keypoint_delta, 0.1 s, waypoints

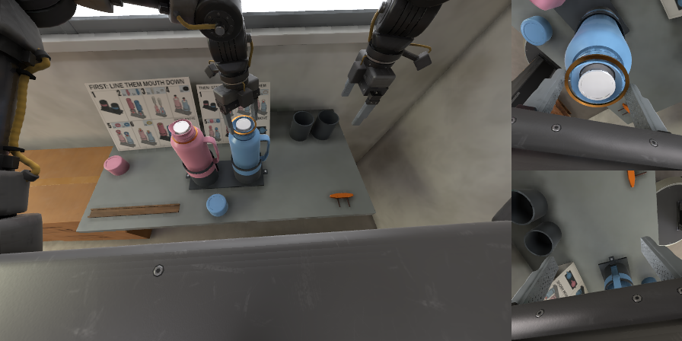R 274 332 402, 0 100 0, -1 0 -100, 110. L -39 377 381, 9 99 -10, 77 0 63, 79. Base. Camera 694, 0 87 49, 100 0 0

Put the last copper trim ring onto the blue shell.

R501501501497500500497499500 L490512511508496476524496488 B500500500
